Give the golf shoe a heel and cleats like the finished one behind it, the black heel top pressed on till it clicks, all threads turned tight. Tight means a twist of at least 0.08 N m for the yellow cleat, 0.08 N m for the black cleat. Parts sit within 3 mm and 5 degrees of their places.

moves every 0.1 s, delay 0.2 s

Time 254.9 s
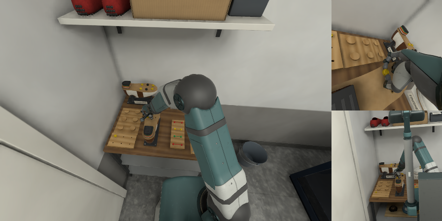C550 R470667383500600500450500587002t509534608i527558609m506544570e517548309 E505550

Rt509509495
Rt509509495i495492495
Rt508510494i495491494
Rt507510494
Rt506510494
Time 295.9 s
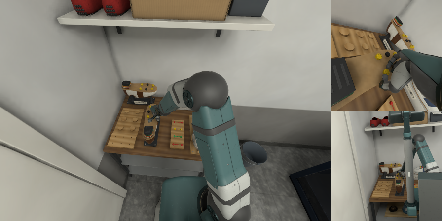C550 R483667381500600500457500590012t517529606i519566608m506544576e522545308 E505550

Rt500498500
R500500500i499501500
R501491499501500501500t499489501i497514500
R502478498503500502500t499488503i497517501
R503471496507500504500t499489502i498512501
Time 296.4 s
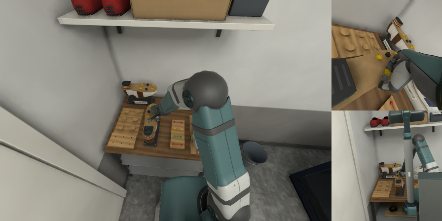C550 R483667381500600500457500590013t517527606i518567608m506544575e522544307 E505550

R504472494512500506500i499503501
R504475493516500508500i500499500
R504478492518500509500
R504479491518500509500
R504480492517500508500
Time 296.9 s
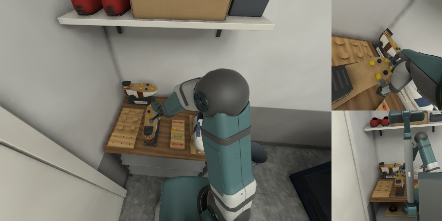C550 R484653379490597521459477588032t516514609i515580609m506544575e527537297 E505550

R504480492517500508500
R504479491518500509500
R504477492515500507500
R504477493509500505500
R503484495505500503500
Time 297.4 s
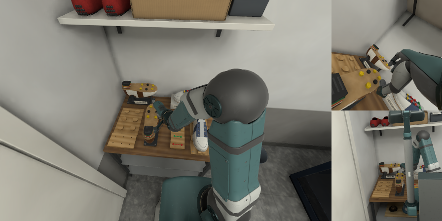C550 R486641376476583550465444575032t516514609i515580609m506544575e530534292 E505550

R501493497502500501500
hold
hold
hold
hold
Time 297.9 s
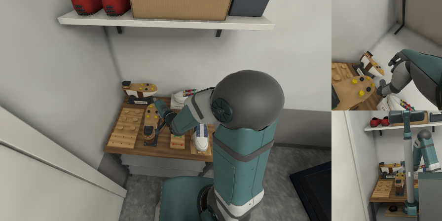C550 R487635374473579555467438571032t516514609i515580609m506544575e531533289 E505550

hold
hold
hold
hold
hold
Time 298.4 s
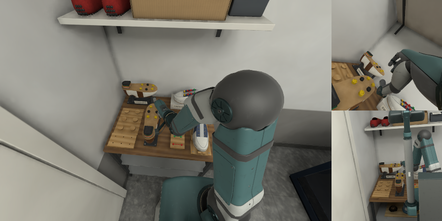C550 R487635374473579555467438571032t516514609i515580609m506544575e531533289 E505550

hold
hold
hold
hold
hold
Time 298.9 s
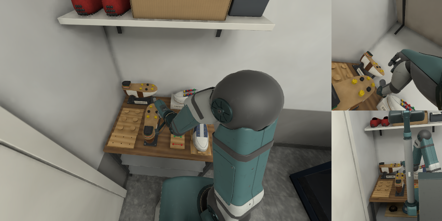C550 R487635374473579555467438571032t516514609i515580609m506544575e531533289 E505550

done
